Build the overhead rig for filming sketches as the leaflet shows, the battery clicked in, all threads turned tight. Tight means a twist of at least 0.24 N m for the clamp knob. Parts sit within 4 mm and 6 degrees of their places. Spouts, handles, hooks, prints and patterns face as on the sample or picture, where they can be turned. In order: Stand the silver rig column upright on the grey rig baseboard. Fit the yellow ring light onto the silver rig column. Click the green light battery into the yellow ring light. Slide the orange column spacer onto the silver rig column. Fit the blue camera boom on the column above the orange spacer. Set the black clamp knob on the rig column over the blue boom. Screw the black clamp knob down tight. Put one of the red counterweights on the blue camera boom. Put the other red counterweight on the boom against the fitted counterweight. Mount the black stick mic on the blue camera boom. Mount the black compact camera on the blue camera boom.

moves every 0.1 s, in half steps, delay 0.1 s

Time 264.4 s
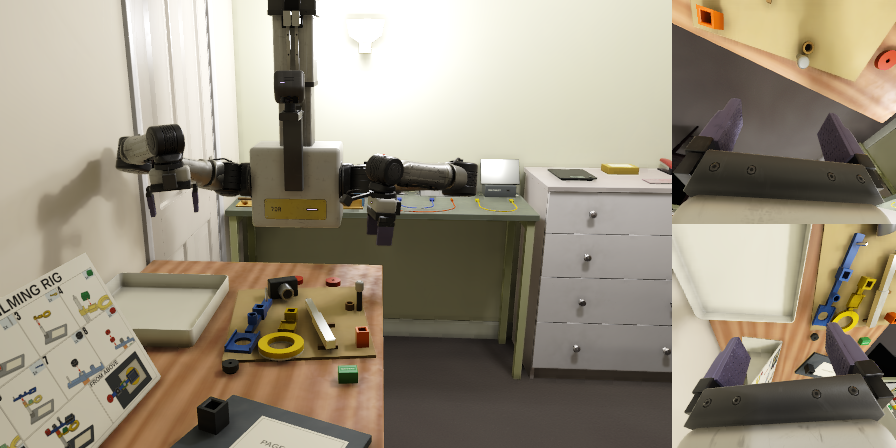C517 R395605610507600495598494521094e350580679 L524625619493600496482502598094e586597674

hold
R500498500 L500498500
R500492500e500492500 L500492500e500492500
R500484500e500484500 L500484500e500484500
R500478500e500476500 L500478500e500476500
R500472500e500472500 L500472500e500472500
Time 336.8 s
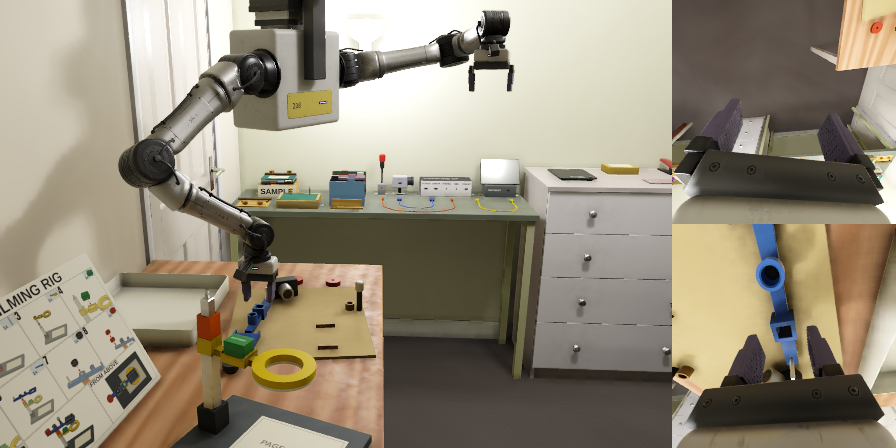C517 R445668614500600500401500514053e389570585 L607535684499600492407502537094e593507766

R500550500
R500538500
R500526500
R501514498
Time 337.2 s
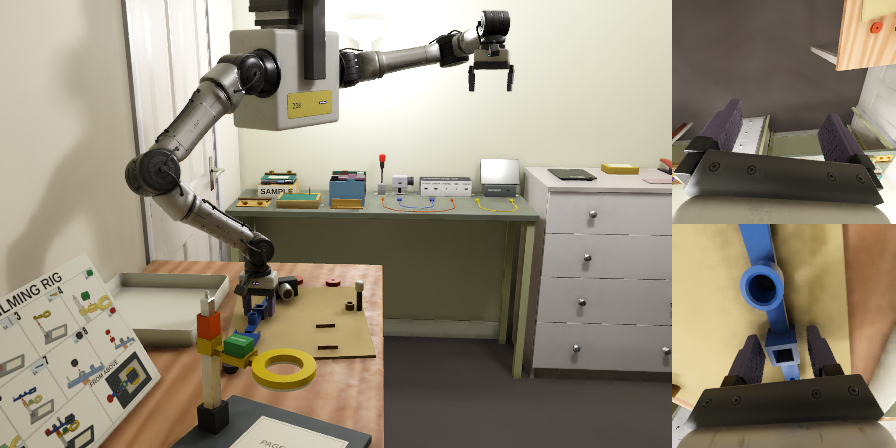C517 R445676614500600500401500514053e391575587 L607535684499600492407502537094e593507766

hold
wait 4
R498500499
hold
R498500499
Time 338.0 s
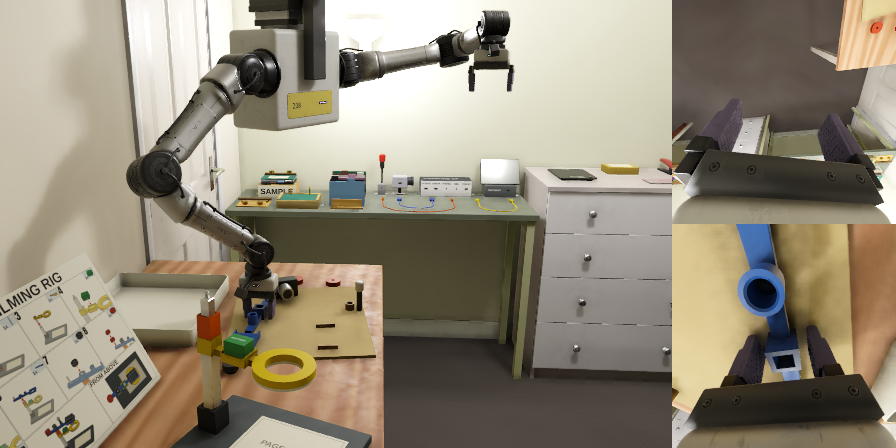C517 R445677614500600500401500514053e391575588 L607535684499600492407502537094e593507766

hold
hold
R500500500500500500472
hold
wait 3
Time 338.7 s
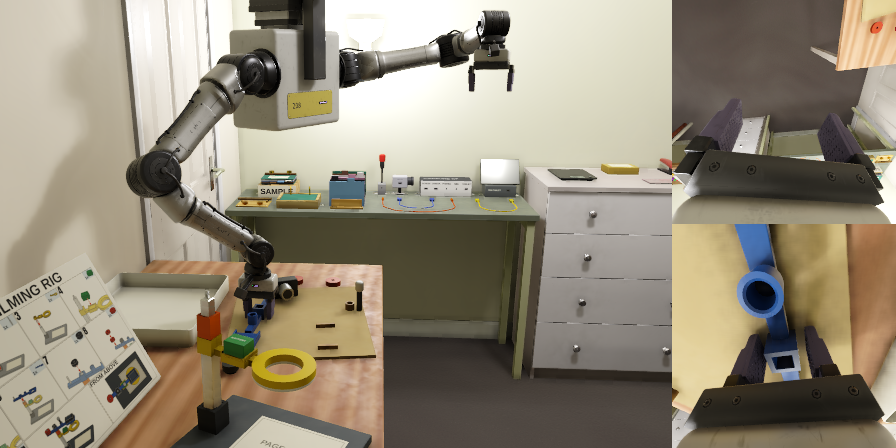C517 R445677613500600500401500514040e391575588 L607535684499600492407502537094e593507766

hold
hold
hold
R501486498500500500491
R499464497
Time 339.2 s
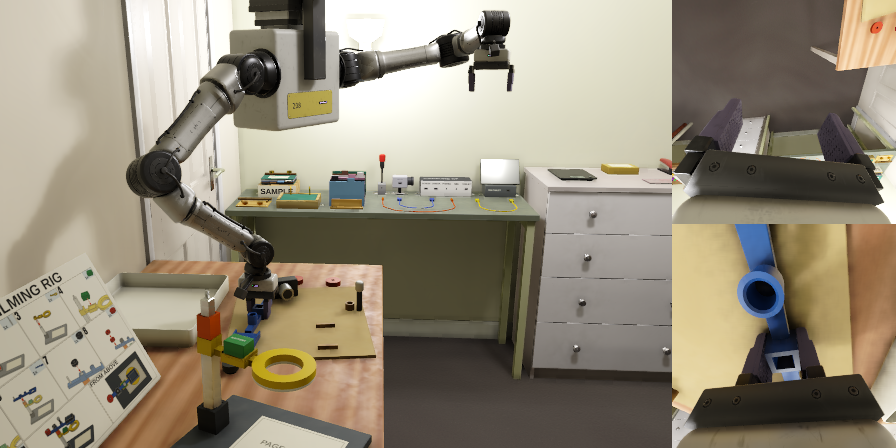C517 R445677614500600500401500514031e391575587 L607535684499600492407502537094e593507766

R499438487500498500500
R497418469499494502500
R497410450500486500500e489420456
R496412435500478500500e491410456
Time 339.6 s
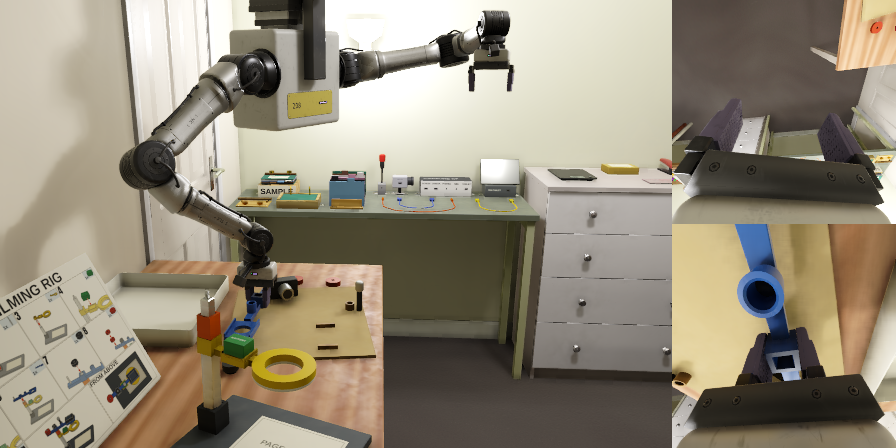C517 R445663610500600500401500511031e388563581 L607535684499600492407502537094e593507766

R495418425500474500500
R497424416500470500500
R497430411500468500500
R497434408499468502500
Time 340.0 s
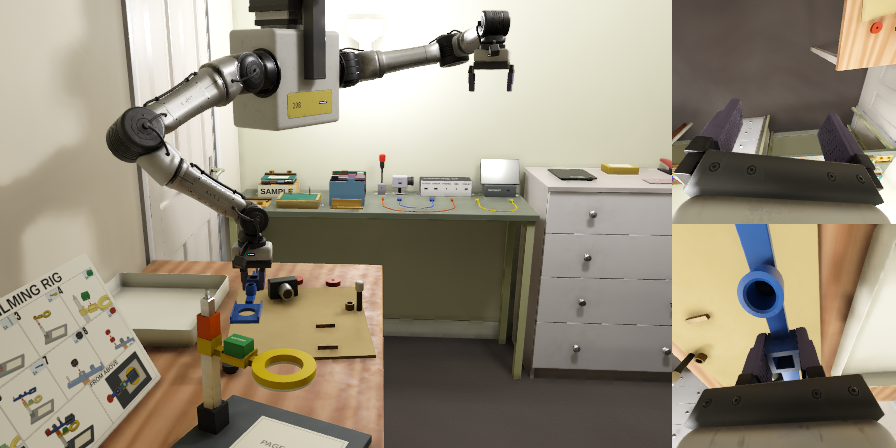C517 R444647594500600501400500491031e386544574 L607535684499600492407502537094e593507766

R495436407500470500500
R494438405500470500500
R494442402498468499500
R495444403498468499500
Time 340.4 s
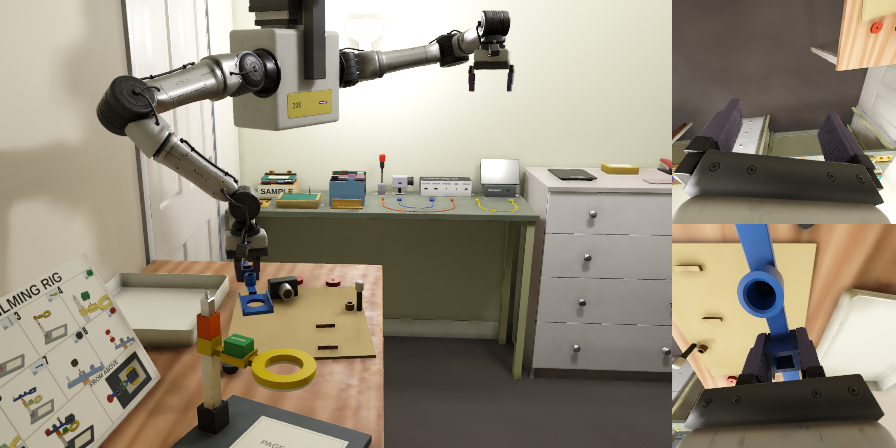C517 R443634574500600501405500469031e383531573 L607535684499600492407502537094e593507766

R495446403499468502500
R495448400499468502500
R496450398500468500500
R494450397500468500500
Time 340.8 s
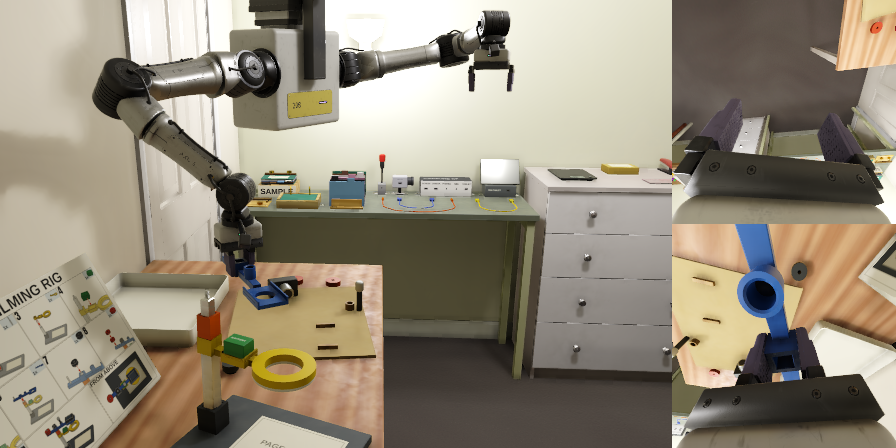C517 R443623554499600501414500448031e382525573 L607535684499600492407502537094e593507766

R494452397497468501500
R494454397497468501500
R493458396500468500500
R494460395500468500500
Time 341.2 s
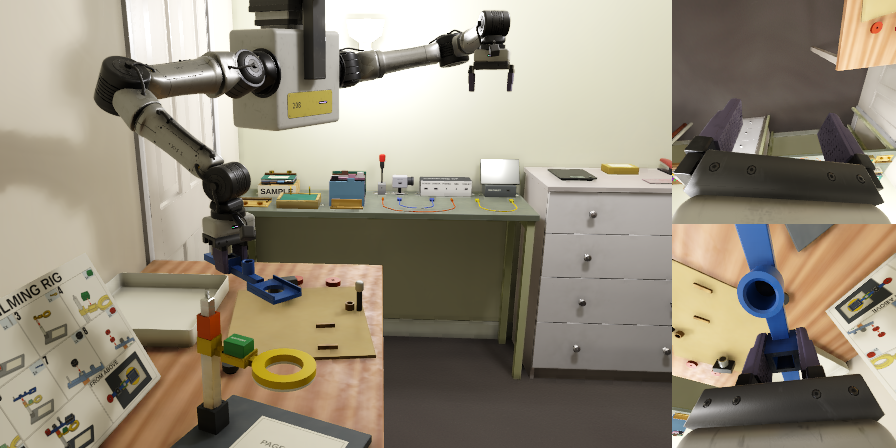C517 R442614535499600500426500432031e383525572 L607535684499600492407502537094e593507766

R497462394497468501500
R497462394497468501500
R495468393499470502500
R495474393499476502500
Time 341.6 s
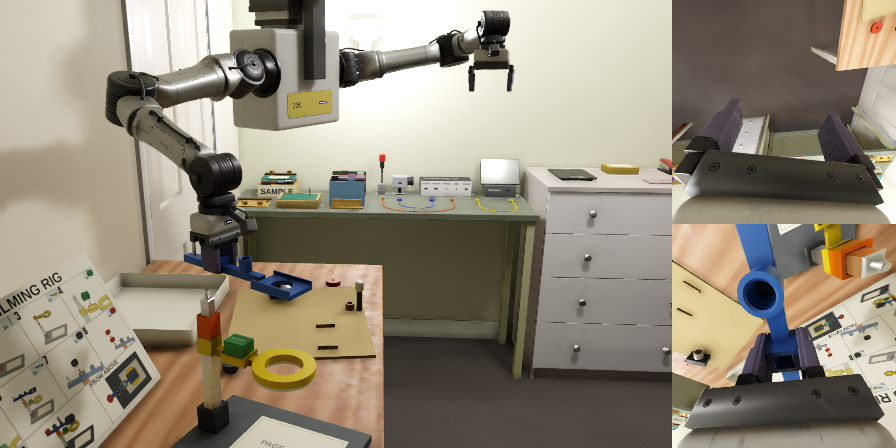C517 R441605511499600501446500416031e392535569 L607535684499600492407502537094e593507766

R496482406497484501500
R496490427497490501500
R497496447
R500502464
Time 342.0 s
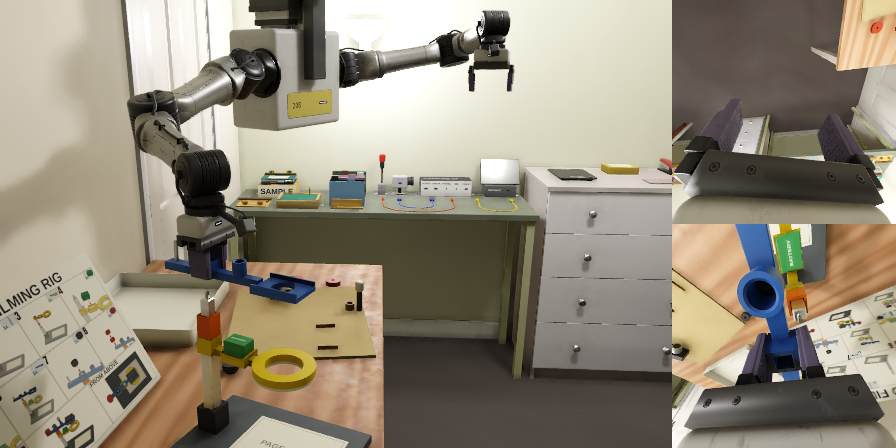C517 R440602493499600501455500411031e405543565 L607535684499600492407502537094e593507766

R500504478
hold
hold
hold
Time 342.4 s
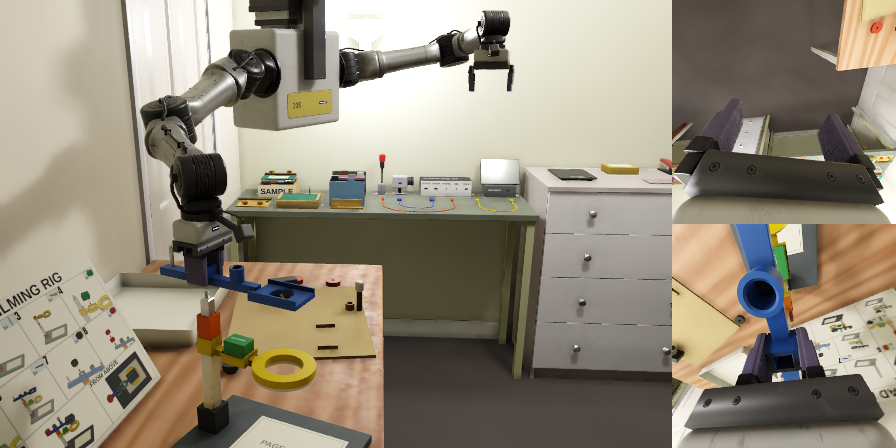C517 R440602490498600500455499411031e409544564 L607535684499600492407502537094e593507766

R502508497500498500500
R505516496
R506520499500498500500
R503518499
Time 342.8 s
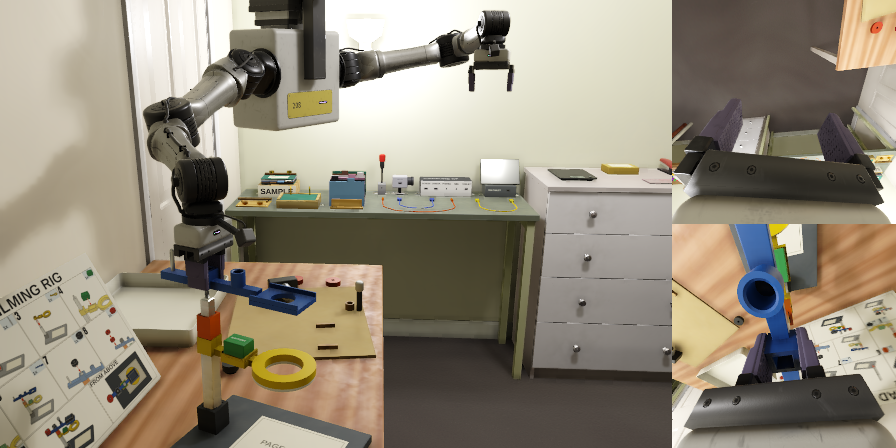C517 R441605489498600500456499410031e411545564 L607535684499600492407502537094e593507766

R501518498
R501520498
R500526500
R500532500
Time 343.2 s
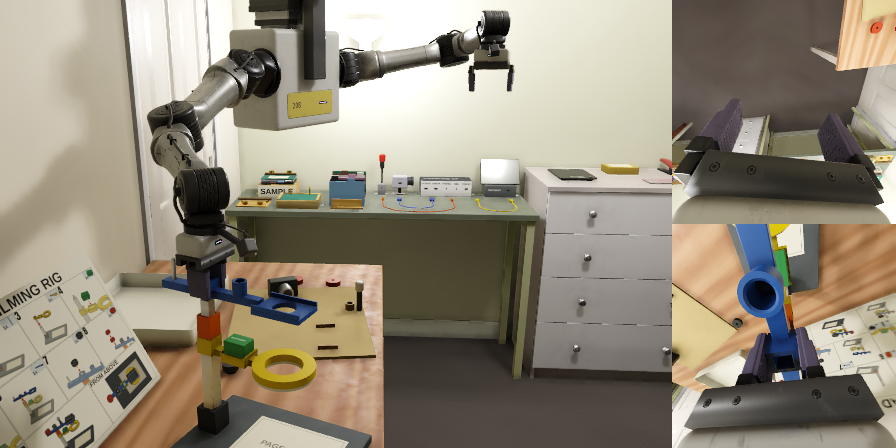C517 R441610489498600500456499410031e413548564 L607535684499600492407502537094e593507766

R498532499
R500534500
R500528500
R500520500
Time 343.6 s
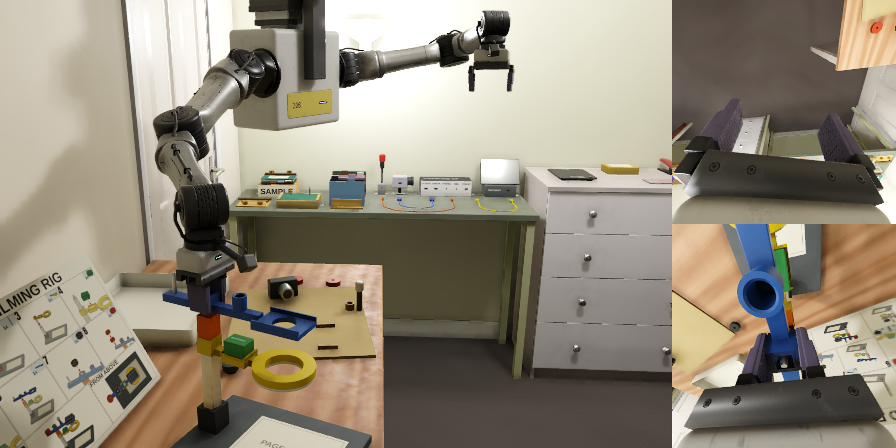C517 R440616489498600500456499410031e415551564 L607535684499600492407502537094e593507766

hold
hold
hold
R501504498500498500528
hold
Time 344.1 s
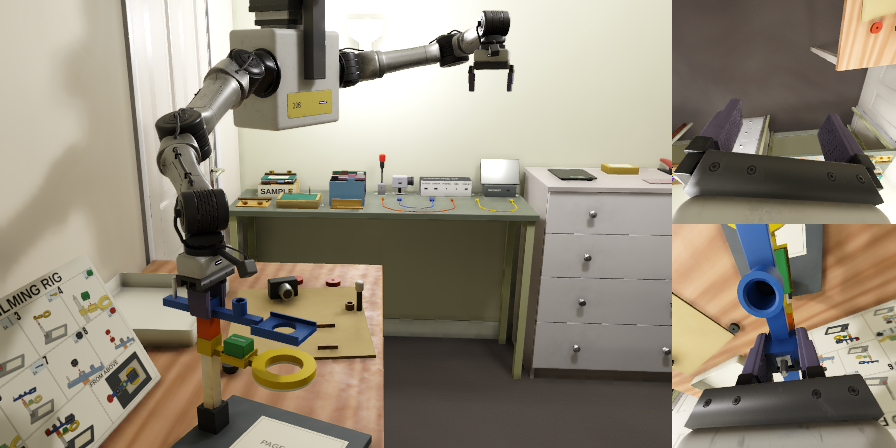C517 R440617489498600500456499410031e416551564 L607535684499600492407502537094e593507766

hold
hold
hold
R500498500
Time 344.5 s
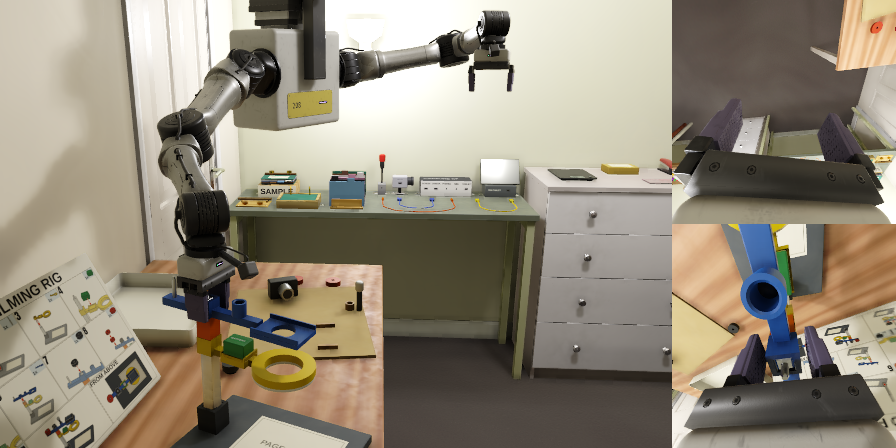C517 R440618489498600501457500410058e417551564 L607535684499600492407502537094e593507766

hold
hold
hold
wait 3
R500488500
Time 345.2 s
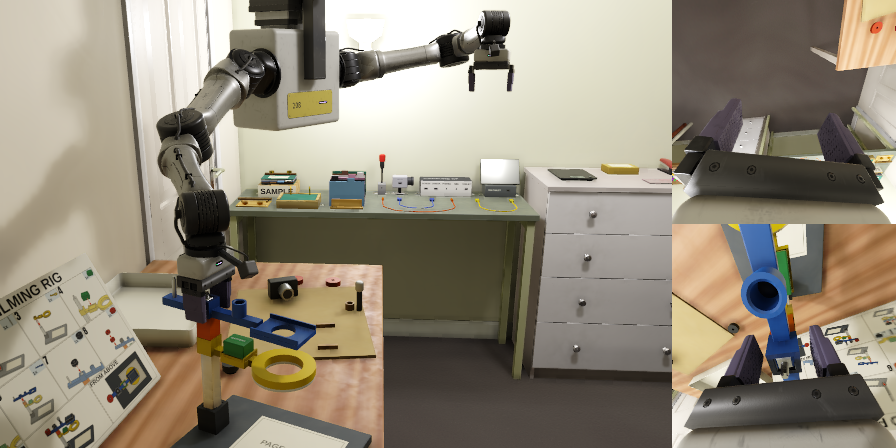C517 R440618489498600500457499410059e417551564 L607535684499600492407502537094e593507766

R500470500
R500450500500502500500e472470498
R501434503500504500500
R499426516500510500500
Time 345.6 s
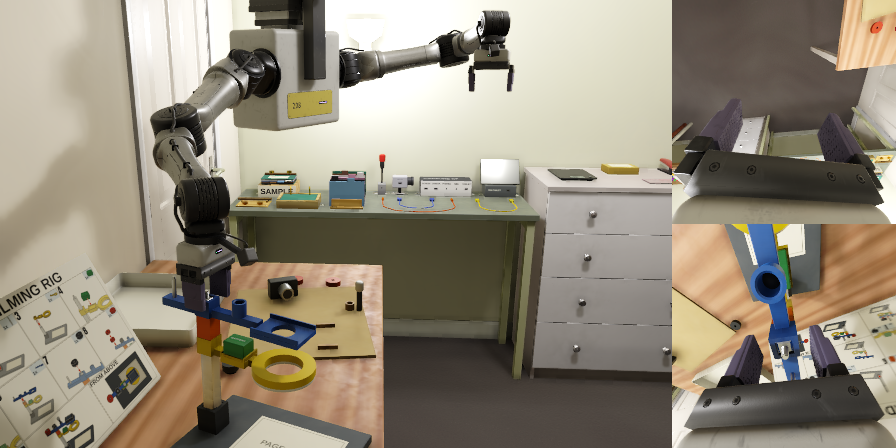C517 R441608489498600500456499410059e412546564 L607535684499600492407502537094e593507766

R499424540500520500500
R495448564500528500500
R495486583499534497500
R495526593501536498500
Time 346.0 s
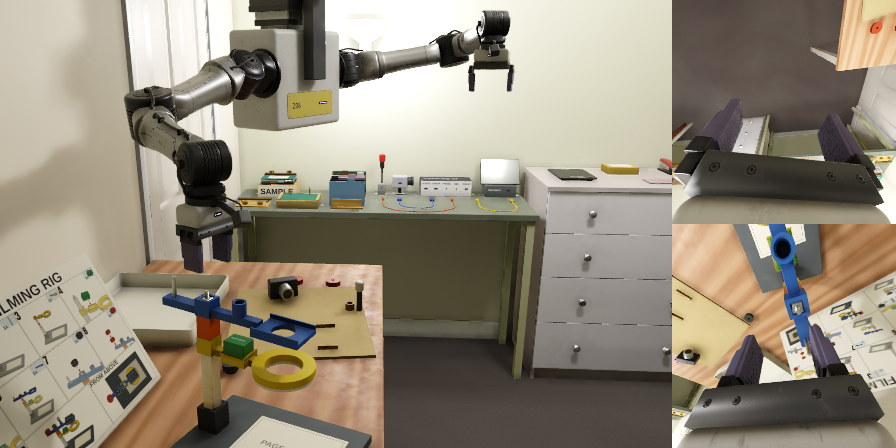C517 R440598501498600499441498420059e395537567 L607535684499600492407502537094e593507766

R496550592501538498500
R497562583501538498500
R495570579501540498500
R496574574501538498500
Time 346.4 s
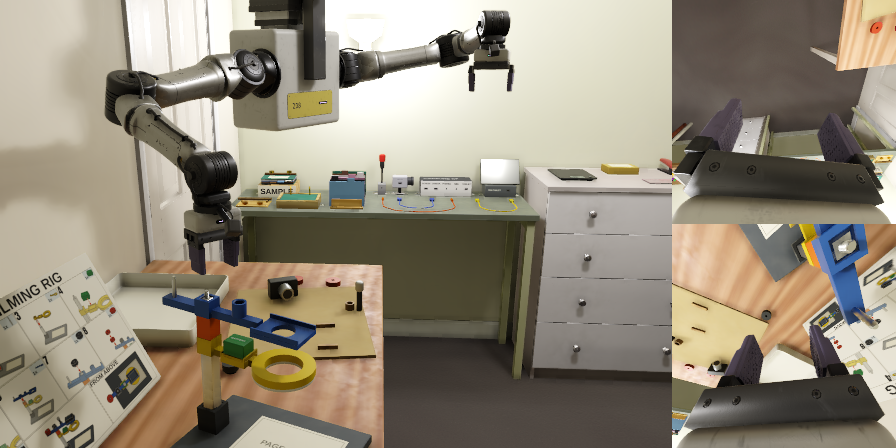C517 R439608516498600500423499436059e387531570 L607535684499600492407502537094e593507766

R496576570501538498500
R495578564500538500500
R495580562500538500500
R497584558498538499500
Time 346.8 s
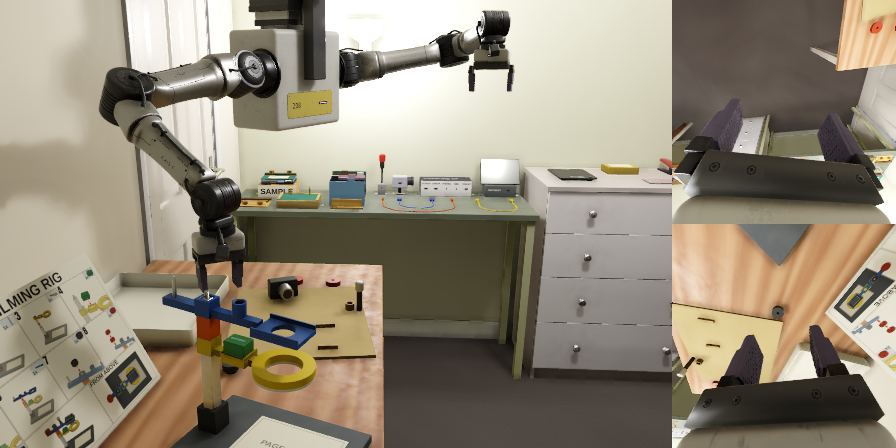C517 R438624530499600500409499459059e385531572 L607535684499600492407502537094e593507766

R499586555499538497500
R497588551501538498500
R496592545500538500500
R499590538500532500500
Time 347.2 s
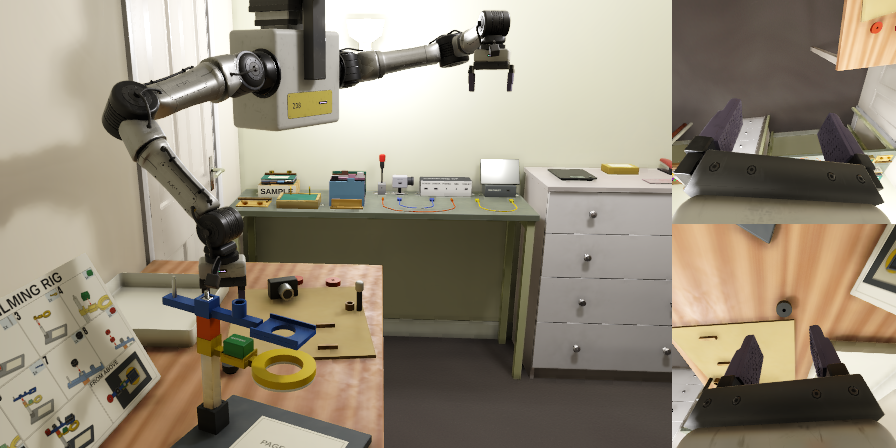C517 R437644542500600500401500489059e387541572 L607535684499600492407502537094e593507766

R500584529500524500500e518552505
R498568518500514500500
R500548507498508499500
R499530502
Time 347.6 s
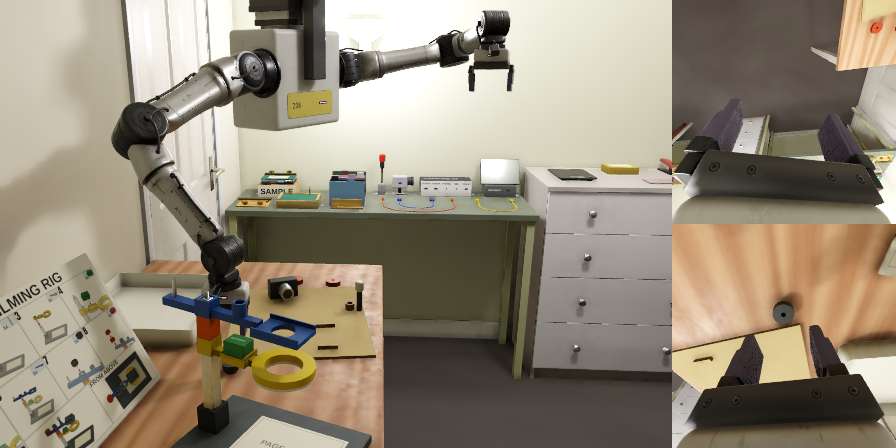C517 R437659547500600500400500501059e390551573 L607535684499600492407502537094e593507766

R500512500
hold
hold
hold
R502520501
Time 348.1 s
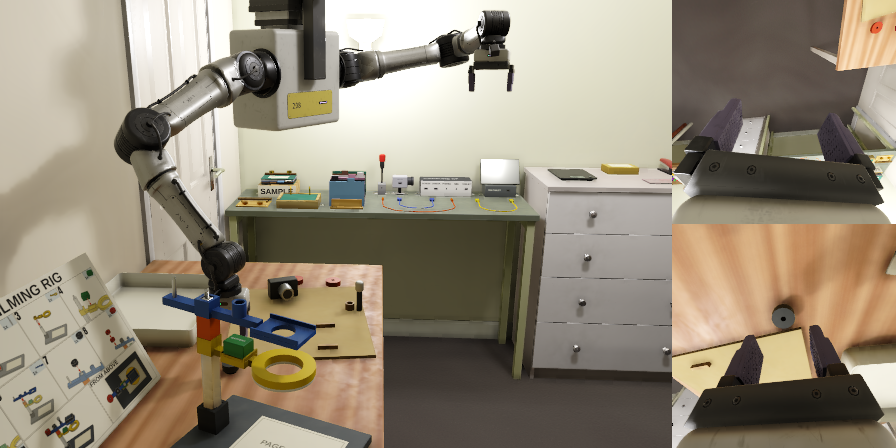C517 R437660547500600500400500501059e391552574 L607535684499600492407502537094e593507766

R502542501
R502556504502500501500
R500556500
R500552500
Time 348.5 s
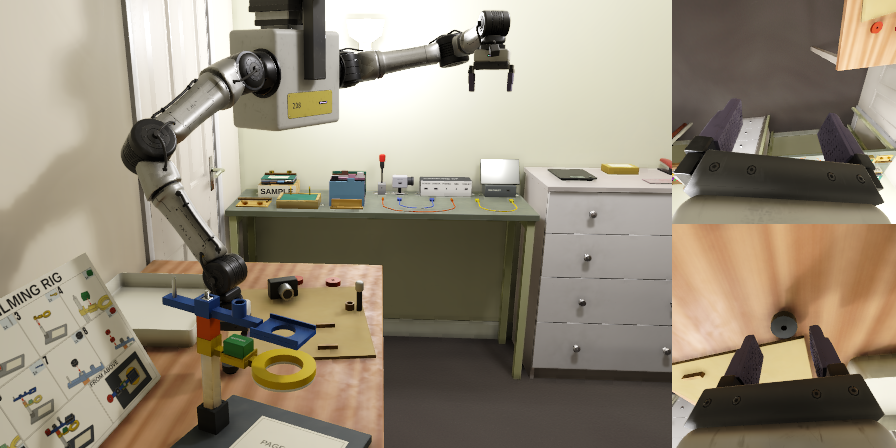C517 R437670547500600501400500502059e395560575 L607535684499600492407502537094e593507766

R499548502
R500538500
R500526500
R501514498
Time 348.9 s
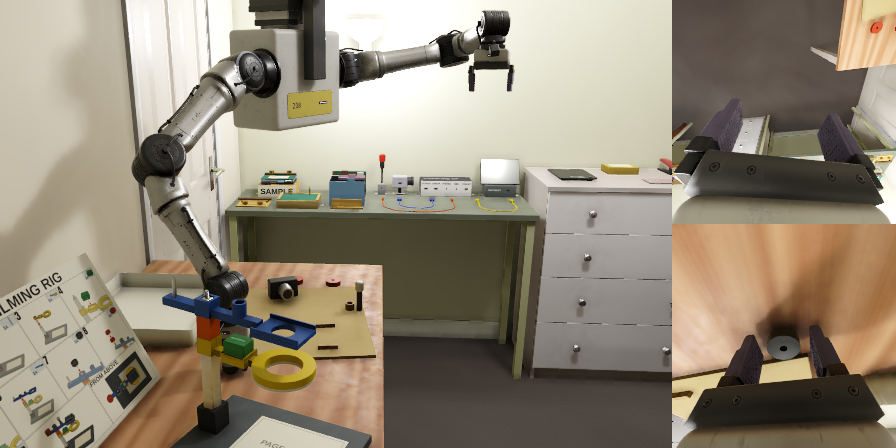C517 R437678547500600500400500502059e398567578 L607535684499600492407502537094e593507766

hold
R500500500
hold
R500500500500500500472
hold
R500500500
